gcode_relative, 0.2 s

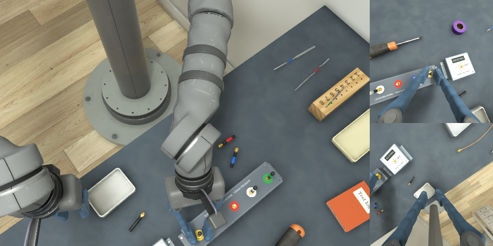R 620 -305 156, 0 0 -100, -34 -94 0, 22. L 764 -115 69, 48 -17 -86, -28 -96 4, 14. Camera 801 -167 821, -33 18 -93, 48 88 0

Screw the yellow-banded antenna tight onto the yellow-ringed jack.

T1 G91 G1 X0.0 Y0.0 Z0.0 A0.0 B0.0 C0.0 S21.4
T2 G91 G1 X-0.3 Y0.6 Z0.3 A-5.6 B-0.9 C16.6 S13.6
